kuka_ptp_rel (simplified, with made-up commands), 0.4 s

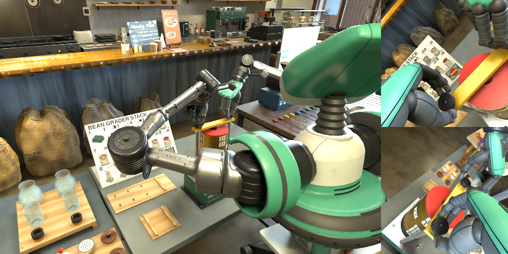R joints 104 24 -78 72 124 -87 -60, 504 -4 364, 0 1 -100, -37 93 1, 25, tips 15 27 124, 24 69 125, 6 66 125, -10 40 65, -21 39 59. L joints 101 59 -70 124 71 -90 59, 471 157 364, 1 1 -100, -100 7 -1, 30, tips 16 -24 125, 24 -68 125, 6 -69 125, -10 -40 66, -21 -39 59. Torso joints 236. Base. Camera -316 529 790, 82 -35 -45, -39 -92 1

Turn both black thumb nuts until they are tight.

R: PTP_REL {A1 9.27, A2 10.71, A3 -10.29, A4 22.84, A5 -20.54, A6 21.43, A7 56.92}
R: GRIP(9.0)
R: SET_thumb({thumb_x 1.7, thumb_y 3.1, thumb_z -0.6})
R: SET_index({index_x -0.3, index_y -2.9, index_z -1.2})
R: SET_middle({middle_x 0.1, middle_y -1.5, middle_z -0.5})
R: SET_ring({ring_x 0.0, ring_y -0.2, ring_z -2.7})
R: SET_little({little_x 0.7, little_y 0.7, little_z -2.5})
L: PTP_REL {A1 -5.51, A2 2.61, A3 4.29, A4 -11.68, A5 26.50, A6 12.24, A7 -57.90}
L: GRIP(9.9)
L: SET_thumb({thumb_x 0.1, thumb_y -6.2, thumb_z -1.6})
L: SET_index({index_x 0.0, index_y 3.9, index_z -0.3})
L: SET_middle({middle_x 0.0, middle_y 3.4, middle_z -1.0})
L: SET_ring({ring_x 0.0, ring_y -0.1, ring_z -3.6})
L: SET_little({little_x 0.2, little_y -0.3, little_z -2.8})
